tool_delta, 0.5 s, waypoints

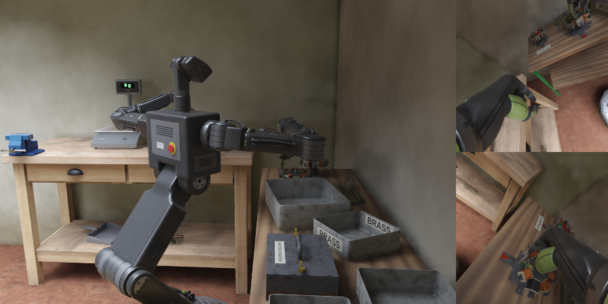R 235 443 1751, 0 100 0, 10 0 99, 3, tips 15 33 124, 16 60 125, 7 43 72, -10 40 64, -21 39 58. L -157 340 2030, 1 100 0, -98 1 -21, 0, tips 15 -36 124, 16 -58 125, 6 -43 75, -10 -40 66, -21 -39 59. Base. Camera 562, 0 21 98, 100 2 0

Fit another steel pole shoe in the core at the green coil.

R499506496500500500498t500502500i500500500m500500502r500501502l500500502 L500500500500500500500t500500500i500499501m499500500r500500501l500500500 B500500500
